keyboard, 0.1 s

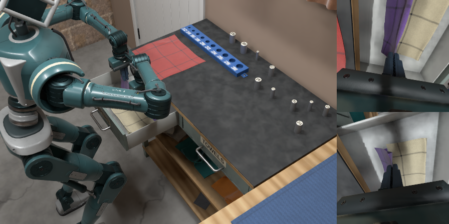R -160 1104 1172, -1 100 0, -84 -1 -54, 2. L -262 1107 1339, 0 100 0, -84 0 -54, 2. Base. Camera 1884, -4 71 71, 100 6 0

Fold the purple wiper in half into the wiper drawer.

R> a6 f5 s4 x2 L> a5 f6 s4 x2
